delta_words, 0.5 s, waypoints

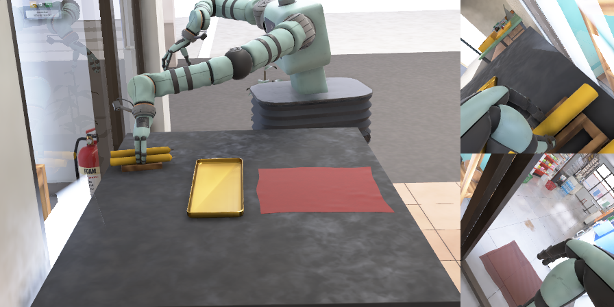R -219 483 2335, 0 100 0, -97 0 -24, 81, tips 13 -10 103, 18 89 104, 3 90 105. L -268 576 1573, -8 100 -1, -17 0 99, 19, tips 13 -21 105, 18 -52 106, 4 -53 106. Base. Camera 606, -1 34 94, 100 3 0

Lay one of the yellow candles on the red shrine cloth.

R right 0t500500500i500500500m500500500 L right 6 up 24 near 3 ccw 1 close 16t501486496i500508498m500502498 B500500500
